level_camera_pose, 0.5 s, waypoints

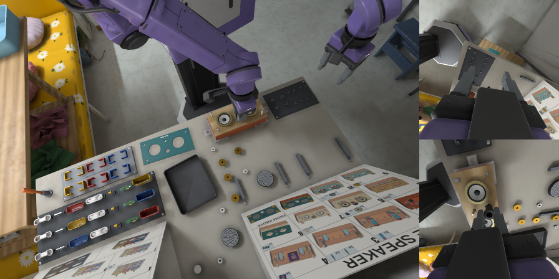R 32 590 314, 0 100 0, 35 0 -94, 23. L 314 543 415, 0 100 0, 58 0 -81, 63. Base. Camera 685, -10 93 36, 99 11 0
R508647329500600500535500406023 L578636354500600500558500419063 B500500500

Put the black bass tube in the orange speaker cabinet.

R508649329500600500535500406000
